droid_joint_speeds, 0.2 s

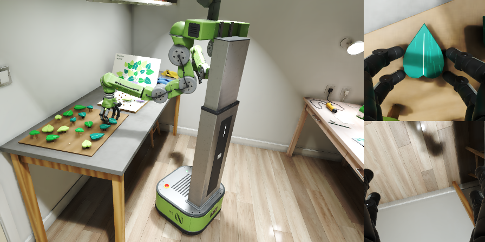R joints 35 -20 86 50 113 156 64, 409 -430 135, 0 0 -100, 97 24 0, 126, tips 18 -74 147, 18 74 147, -18 74 147, -18 -74 147. L joints 35 -22 72 54 132 132 16, 404 425 33, 0 0 -100, -16 99 0, 54, tips 19 35 146, 18 -35 146, -18 -35 147, -18 35 146. Torso joints 694. Base. Camera -693 1171 714, 53 -72 -45, -77 -63 10

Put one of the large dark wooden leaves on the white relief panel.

[0.00, 0.00, 0.00, 0.00, 0.00, 0.00, 0.00, 0.00, 0.000, 0.000, 0.000, 0.000, 0.000, 0.000, 0.000, 0.000, 0.000, 0.000, 0.000, 0.000, 0.00, 0.01, -0.04, 0.01, 0.03, -0.04, 0.03, 0.63, 0.000, -0.009, 0.000, 0.000, 0.008, 0.000, 0.000, 0.010, 0.000, 0.000, -0.010, 0.000, 0.000, 0.000, 0.000, 0.00]
